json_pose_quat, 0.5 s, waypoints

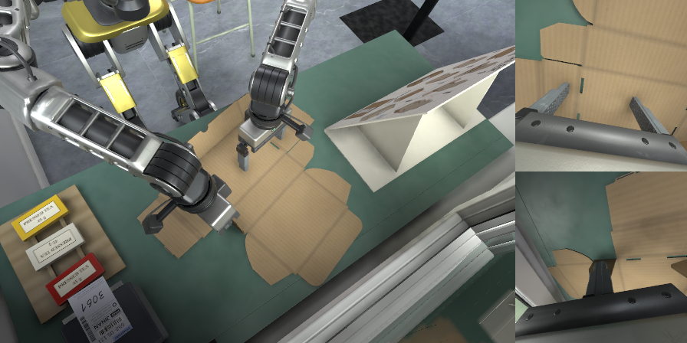R 646 -115 54, 26 24 -93, -94 -16 -31, 0. L 542 56 15, 7 1 -100, 19 -98 0, 110. Base. Camera 788 -218 663, -29 32 -90, 58 81 11
{"right": {"position": [0.646, -0.115, 0.054], "rotation": [0.181, -0.762, 0.621, -0.026], "gripper": 0.000}, "left": {"position": [0.542, 0.056, 0.015], "rotation": [0.003, -0.995, -0.094, -0.037], "gripper": 0.110}, "base": [0.000, 0.000, 0.000]}

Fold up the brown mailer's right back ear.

{"right": {"position": [0.637, -0.067, 0.036], "rotation": [0.190, -0.756, 0.620, 0.088]}, "left": {"position": [0.539, 0.056, -0.001], "rotation": [0.002, -0.996, -0.088, -0.030]}, "base": [0.000, 0.000, -0.001]}
